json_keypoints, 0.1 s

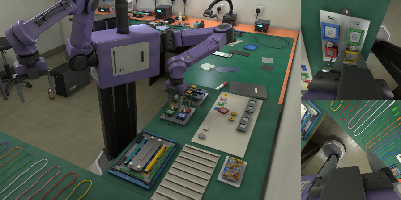R 365 -459 1090, 0 0 -100, 0 -100 0, 94. L 328 139 840, 0 0 -100, -83 -55 0, 40. Base. Camera 1260 -489 1563, -75 40 -53, 47 88 -1
{"right": {"points": [365.0, -459.1, 1209.8, 365.0, -402.1, 1089.8, 365.1, -516.1, 1089.8]}, "left": {"points": [327.6, 139.3, 959.9, 302.6, 122.6, 839.9, 352.5, 155.6, 839.8]}, "base": [0.0, 0.0, 0.000]}

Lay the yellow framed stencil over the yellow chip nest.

{"right": {"points": [365.0, -459.3, 1209.7, 365.0, -402.3, 1089.7, 365.1, -516.3, 1089.7]}, "left": {"points": [327.7, 139.2, 958.5, 304.6, 123.5, 838.5, 351.2, 154.3, 838.5]}}
